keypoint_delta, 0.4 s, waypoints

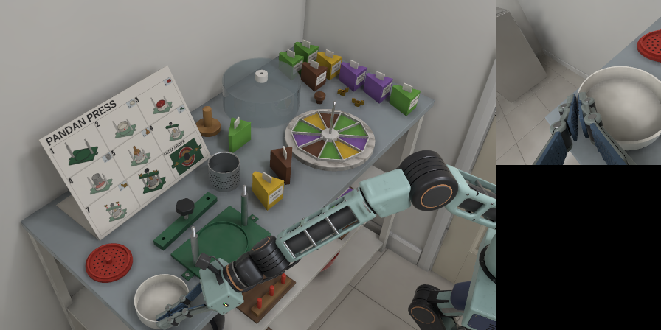R -181 1056 608, -81 54 -21, -25 0 97, 4. Base. Camera 1941, 0 69 72, 100 0 0

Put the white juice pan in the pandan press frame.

R506472494496500510500500502
